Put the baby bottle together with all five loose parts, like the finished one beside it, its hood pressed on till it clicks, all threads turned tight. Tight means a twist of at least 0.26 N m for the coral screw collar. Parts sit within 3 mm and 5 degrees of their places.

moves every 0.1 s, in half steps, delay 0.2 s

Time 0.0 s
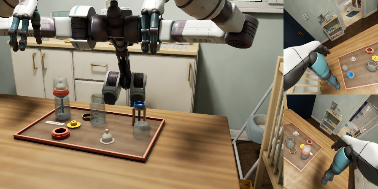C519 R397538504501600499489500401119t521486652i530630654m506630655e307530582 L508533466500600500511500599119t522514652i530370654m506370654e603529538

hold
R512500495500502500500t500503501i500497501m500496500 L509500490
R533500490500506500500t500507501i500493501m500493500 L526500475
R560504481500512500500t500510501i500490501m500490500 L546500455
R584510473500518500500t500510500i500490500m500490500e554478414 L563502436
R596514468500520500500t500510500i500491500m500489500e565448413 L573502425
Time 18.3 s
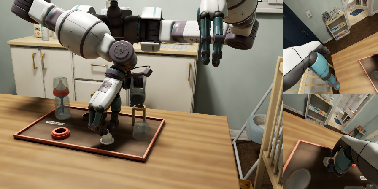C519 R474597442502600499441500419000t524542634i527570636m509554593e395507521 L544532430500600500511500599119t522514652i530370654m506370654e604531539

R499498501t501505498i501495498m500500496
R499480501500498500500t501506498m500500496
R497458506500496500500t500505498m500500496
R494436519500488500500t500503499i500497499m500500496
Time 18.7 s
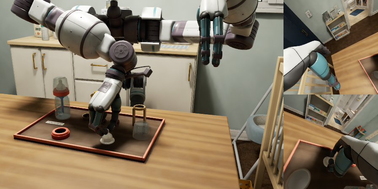C519 R474597442502600499441500419000t524542633i527569636m509554588e394506521 L544532429500600500511500599119t522514652i530370654m506370654e604531539

R489422533500478500500m500500496
R483414546500470500500e424466531
R477418555501462501500m500500499e410478534
R474426562501458501500i501497498
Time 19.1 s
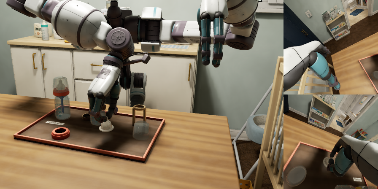C519 R472583447501600498451499413000t524543633i527569636m509555583e384498526 L544532429500600500511499599119t522514652i530370654m506370654e604531539

R474432568501454501500t501504498i501496497m500501499
R474438574501450499500t501505498m500501498
R471448577503448500500i501495497m500501497
R472472569503452500500t500506498
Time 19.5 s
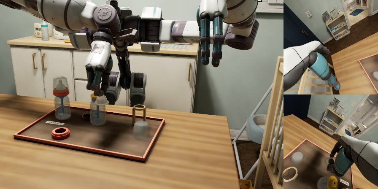C519 R467567461500600498481498402000t524543633i527569636m509555582e364492536 L544532429500600500511499599119t522514652i530370654m506370654e604531539

R479494556503460500500
R488514535503474500500i501494497m500500499e459512522
R495524514501488499500e482510508
R499518504t501505498i501495498
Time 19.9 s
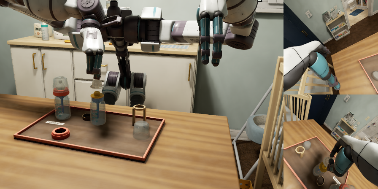C519 R462562474500600498513498401000t524543633i528570636m509556579e350493544 L544532430500600500511500599119t522514652i530370654m506370654e604531539

Rt500503498i500497498
Rt500502499m500500502
R500500500m500499503
Rt501503499m500499504
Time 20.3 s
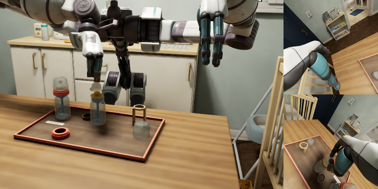C519 R461565475501600499515498401000t524543633i527570636m509556579e349494544 L544532429500600500511499599119t522514652i530370654m506370654e604531539

R504506498501500501500
R506512497
R504520498
R501524499
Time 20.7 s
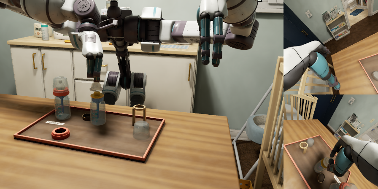C519 R462566475500600499515499401000t524543633i527569636m509555583e350495543 L544532430500600500511500599119t522514652i530370654m506370654e604531539

R500522500
R500514500
R500506500
hold
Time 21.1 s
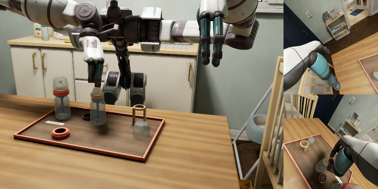C519 R462570475500600499515499401000t524543633i527569636m509555583e350497542 L544532429500600500511499599119t522514652i530370654m506370654e604531539

Rm500500501
hold
Rt500502499i500498499
Rt500501500i500499500
R500500500t500499500i500501500m500500499
R500498500
R500496500t500498500i500501500
R500490500i500502500
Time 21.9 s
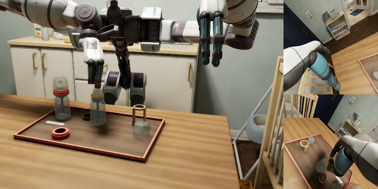C519 R462571475500600499515499401000t524542633i527570635m509555583e350497542 L544532430500600500511500599119t522514652i530370654m506370654e604531539

R500482500t500496500i499506500m500500504
R500476500t500493500i499509500m500500507
R500476500t500494500i499508500m500500507
R500486500t500498500m500500505
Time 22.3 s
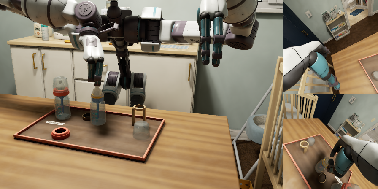C519 R462567475500600499515499401007t524538633i526576635m509554587e350496543 L544532429500600500511499599119t522514652i530370654m506370654e604531539

Rm500500503
hold
hold
R500500500t500499501i500502502m499500501
Rt500492509i499511512m499501514
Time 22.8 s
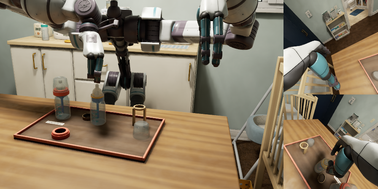C519 R462565475500600499515499401012t524535633i526581636m509554592e350495543 L544532429500600500511499599119t522514652i530370654m506370654e604531539

Rt501476519i500529519m498514539
Rt498460517i502540514m497548556
Rt499465508i505533504m498571543
Rt498477500i504515499m499559519
Rt499491499i502506499m500527502
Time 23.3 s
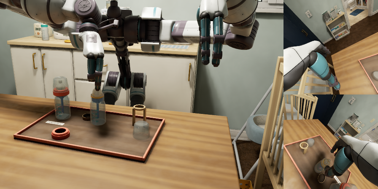C519 R462565475500600499515499401079t523503654i526619655m506584646e350495543 L544532429500600500511500599119t522514652i530370654m506370654e604531539

Rt498495499m500510500
hold
hold
Rt500499500
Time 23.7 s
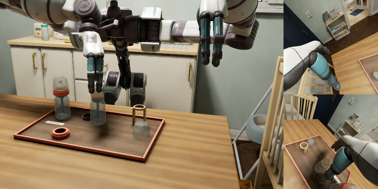C519 R462565475500600499515499401119t522487652i529630654m505629655e350495543 L544532430500600500511500599119t522514652i530370654m506370654e604531539

R497492497500498500500t500503501i500494501m500496500
R493478493500496500500t500507501i500491501m500493499
R479484478500488500500t500510501i500489500m500490499e479500514
R455510457500474500500t500510500i500490500m500490500e461528516
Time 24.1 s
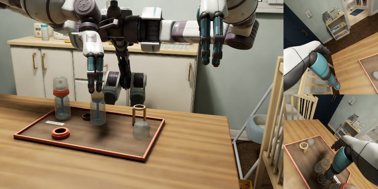C519 R461563474500600499517499401114t521490653i529623655m505626655e349495544 L544532429500600500511499599119t522514652i530370654m506370654e604531539

R439540439501464499500t500510500i500490500m500490500e448554515
R430560431501460499500t500510500i501490500m500490500e448568513
R431568433499460499500t500506500i501495500m500489500e457570509
R436576437499462499500t500505500i500496500m500495500e466570505
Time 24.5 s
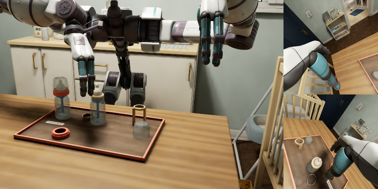C519 R450569463500600500539500408088t521503653i530610655m505613654e341503547 L544532430500600500511500599119t522514652i530370654m506370654e604531539

R446578446499468499500t500505500m500496500
R460576458500476500500t500501500i500499500m501500500
R475568474500484500500t500504500i500497500m500498500
R488552486499492499500t500501500i500499500
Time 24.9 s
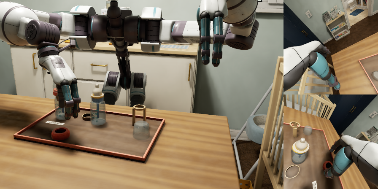C519 R439585452501600500560500420077t521509653i530606655m506607654e336517546 L544532430501600500511500599119t522514652i530370654m506370654e604531539

R494530495t500502500i500499500m500499500
R497512500i500501500m500499500
hold
hold
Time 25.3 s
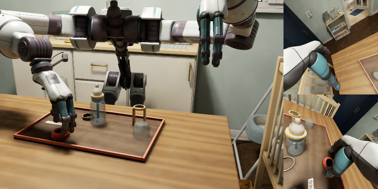C519 R437593450501600499563499422074t522510653i530605655m506606654e336522546 L544532429500600500511500599119t522514652i530370654m506370654e604531539

hold
R500520500t500503500i500496500m500497500e501502499
R499538501501498501500t500507500i500493500m500493500e504506496
R499540501t500510500i500490500m500490500e501516496
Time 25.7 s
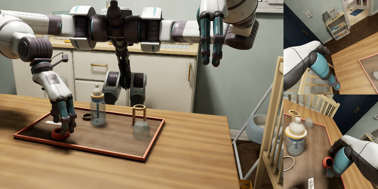C519 R437594450501600499562499422073t522511653i530604655m506605654e336523546 L544532430500600500511500599119t522514652i530370654m506370654e604531539

R500526500t500511500i500489500m500489500e499514499
R500514500t500510500i500489500m500489500e501504499
Rt500510500i500495500m500495500e500500500
Rt500498500i500494500m500501500
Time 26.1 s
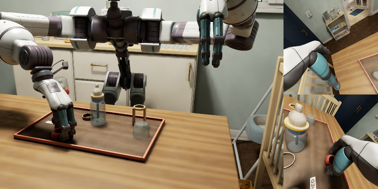C519 R437600450501600500563499422052t522520654i530593655m506593655e336524545 L544532429500600500511500599119t522514652i530370654m506370654e604531539

Rt500502499i500498499m500497499
Rt501509499i500494499m500494499
Rt501518497i500491498m500493498
Rt501519497i500490498 L497500500500498500500t500499500i500501500m500502500
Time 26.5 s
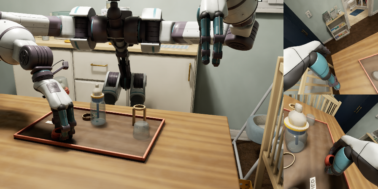C519 R437600450501600500563499422051t522519653i530590654m505592654e336525545 L544532429500600500511500599119t522514652i530370654m506370654e604531538

R500504500t501520497i500490498m501492498 L487502502500486500500t500495501i500505501m500505500
R500502500 L475502504500472500500t500492501i500508501m500508500
R500500500 L464502508500456500500t500490501i500509501m500510500
L461500508500444500500t500490500i500510500m500511500
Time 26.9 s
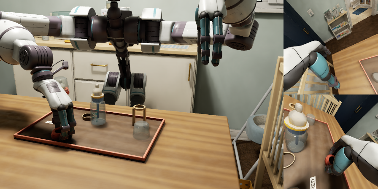C519 R437600450501600500563500422048t522521653i530589654m506591654e336525545 L541532430500600500500500600112t522508653i530376655m506375654e603531537

L461500508500438500500t500495500i500504500m500505500e460480467
L459500509500436500500t500495500i500503500m500505500e451476461
L458502511501434499500t500498500i500499500m500501500e442476456
Re499500501 L452504511501436499500t500492501i500504500m500502500e441458461
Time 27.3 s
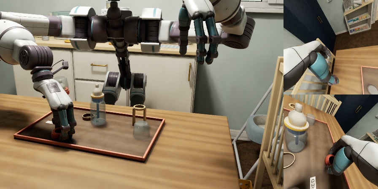C519 R437600450500600500563500422048t522522653i530589654m506592654e336525545 L533532432499600500458500591094t522499653i530384655m506385654e595528531

Re500498500 L440504513500440497500t500499500i500500499e439440466
L429500516499450499500i500502500m500502500e444422479
L418512526495482506500t500494500i500503500m500503500e467442492
L414510527488516511500t499500500i500502500m500501500e499478504
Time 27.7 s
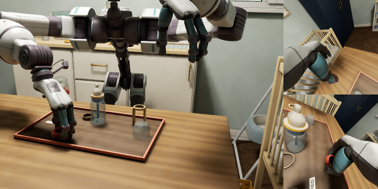C519 R437600450501600500563500422048t522522653i530589654m506592654e336524545 L521534435500600499424500565089t522496653i530386654m506387654e583517524

L425520527487542515500e532522515
L440516522485556519500t500504500e548532524
L454518518488562522500e560542532
R500498500 L461516516491564522500
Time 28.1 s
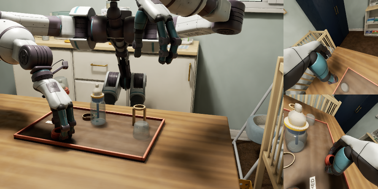C519 R437600450501600500563500422048t522522653i530588654m506592654e336524545 L504536440489599491441501580087t521495654i530388655m506388654e587517527

R500478500 L468514512493564520500
R503450503500502500500 L472514510495564520500
R510420509499506501500 L475512510498564520500e540544528
R518402519499512501500 L476512508500564521500e528540520
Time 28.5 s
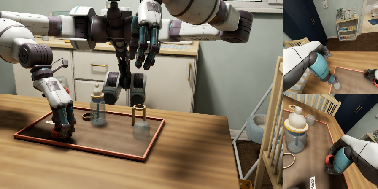C519 R437595450501600500563499422048t522522653i530589654m506592654e336522546 L496540442473596496482500598088t522496654i530388654m506388654e597526533

R527396530500518500500 L478514507501564520500e515540511
R537400536500522500500 L478516504503564521500
R545408543500526500500 L476518503505564521500
R551420551500530500500 L476522503508564518500
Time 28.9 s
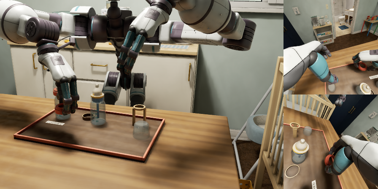C519 R441576455501600499555499416048t522522653i530589654m506592654e336513547 L491542445463592510523499597088t522496654i530388654m506388654e600532535

R558424558500534500500 L475520501511564518500
R564438563500536500500e543446491 L472522504511562518500
R564462563500536500500e544470481 L471526506515562516500e429534450
R558490555500532500500 L469532507518562513500e415526445
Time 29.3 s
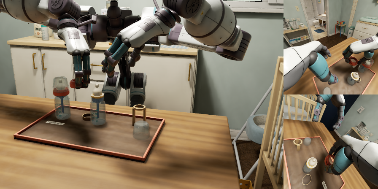C519 R454558468501600498531498405048t522522653i530589654m506592654e343496548 L484547447462585537568499573088t522496654i530388654m506388654e590544527

R537510533500520500500 L464536508521560513500e401526443
R516524515501510501500 L458548514523558513500e392532446
R503520506 L452566521529546513500e404542460
R501508501501500499500 L449586530532530510500e428558475
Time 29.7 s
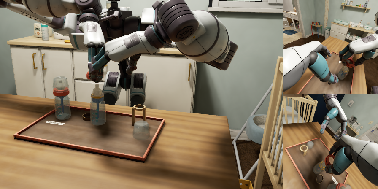C519 R463559477500600498515498401048t522522653i530589654m506592654e350494544 L478554451475574562593500537088t522496654i530388654m506388654e571550515

L458600535527516506500e463568496
L467600537520506505500e489570509
L476592535511500502500e508560515
L483582531e514548518
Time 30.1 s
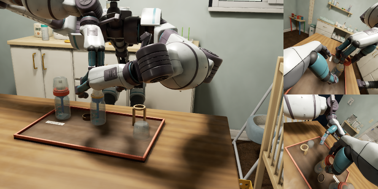C519 R463560477501600499515499401048t522522653i530589654m506592654e350494544 L469573458482560578597499523088t522496654i530388654m506388654e561563513

L490560520e512532514
L494540513501500501500e508522510
L499522507
hold
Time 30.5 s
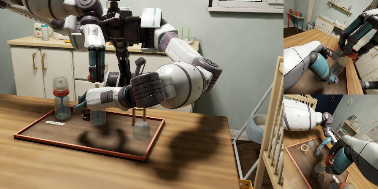C519 R463560477501600499515499401048t522522653i530589654m506592654e350494544 L466586463481557580597500523088t522496654i530388654m506388654e563571516

R500500500
hold
Rt502522496i499487497m500491498 L499500501i500502500m500502500
R503506497t502530493i499482496m500488497 L495508514499498499500t500496500i500506500m500505500
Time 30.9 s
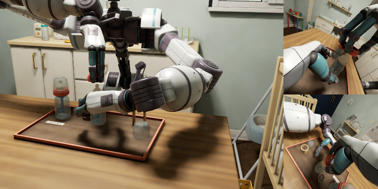C519 R463560477501600499515499401048t522522653i530589654m506592654e350494544 L466587464481557580597500523088t522496654i530388654m506388654e564571516

R506512497t502531493i499481496 L490518529497498500500t500493500i500509500m500508500
R506522497t502532493m501487497 L489530542t500490500i500510500m500510500
R503532500i499481495 L488534546t500490500i500510500m500511500
R500538500 L491528537t500491500i500511500m500511500
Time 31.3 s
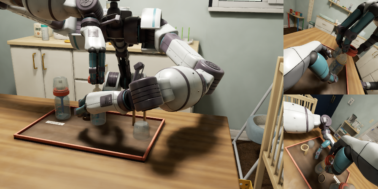C519 R464562476501600499515499401047t522522653i530588655m505591655e351496543 L464591469481558579597500524073t522490654i530397654m506396654e567574519

R499538499 L493518526t500491500i500511500m500511500
R500530500 L496508513t500491500i500510500m500510500
R500518500t502531493 L499504504t500491500i500498500m500505500
Lt500496499i500503499m500501499
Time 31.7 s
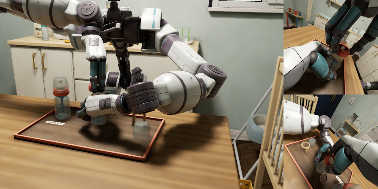C519 R464570476501600499515499401047t522522653i530588654m506591655e351500541 L463595475481558579597500524051t522480654i530409655m506409655e570578522

R500502500 Lt500485497i500511498m500504498
Rt502530493i500482495 Lt501474494i500519496m500509497
Lt501471493i500520495m500510497
Lt502469493i499522495m500512497
hold
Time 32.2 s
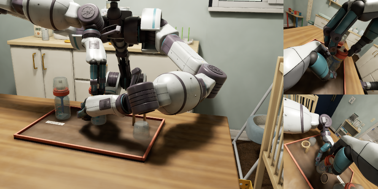C519 R464571476501600499515499401047t522522653i530587654m506591655e351500541 L463595475480558579597500524048t522478653i530410654m506410654e570578522

hold
R502504504500500503500 Li500521495
R503506506500500506500
R503512503500500506500
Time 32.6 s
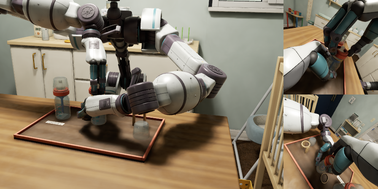C519 R464571476501600499515499401047t522522653i531587654m506591655e351500541 L462595475480558579597500524048t522479653i529411654m505411654e570578522

R501516499
R500518500
R500516500e501500499
R500512500
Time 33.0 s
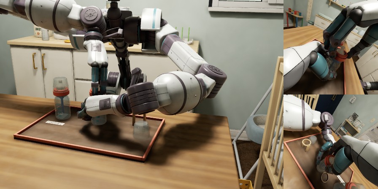C519 R464574477498600499515499401047t522522653i531587654m506591655e353501539 L462595475480558579597500524048t522479653i530411654m505411654e570578522

R500506500500502500500
R499506499500518500500
R500506497500536500500
R498506496500558500500
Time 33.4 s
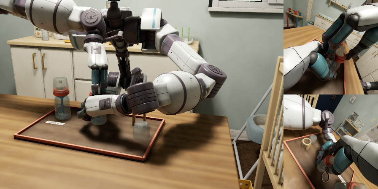C519 R464575477498600499510499400047t522522653i531587654m506591655e354500539 L462595475480558579597500524048t522479653i530411654m505411654e570578522

R498506496500576500500e573478469
R497504494500584503500
R497504494500586503500
R496504496500586503500
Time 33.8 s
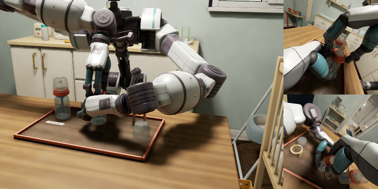C519 R464575476499600500461500408047t521522653i531587654m506591655e367496533 L462595475481558579597500524048t522479653i530411654m505411654e570578522

R494504497501584501500e581502470
R496504499501584501500
R496504499500586503500
R496506499500586503500e570492485
